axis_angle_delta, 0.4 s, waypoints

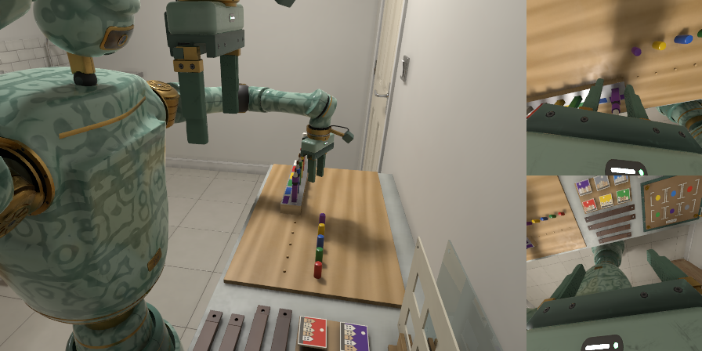R 377 -164 477, 0 0 -100, 0 -100 0, 110. L 480 393 147, 0 0 -100, -45 -89 0, 38. Base. Camera 512 -542 590, -18 88 -43, 98 20 -1

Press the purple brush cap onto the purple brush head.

right position: 0.0 0.0 0.0
left position: 3.0 -6.3 -7.0; rotation: 0.08 -0.04 -1.00 2.2
base: 0.0 0.0 0.0
